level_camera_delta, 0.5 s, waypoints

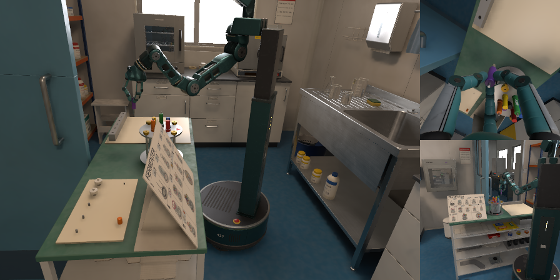R -354 392 1258, -16 98 -10, 98 17 7, 13, tips 0 -14 152, 13 8 152, -13 8 152. Base. Camera 655, 2 43 90, 100 -5 0

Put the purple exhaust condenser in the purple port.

R620445382501467498487t500515492i480488487m520488487 B500500500
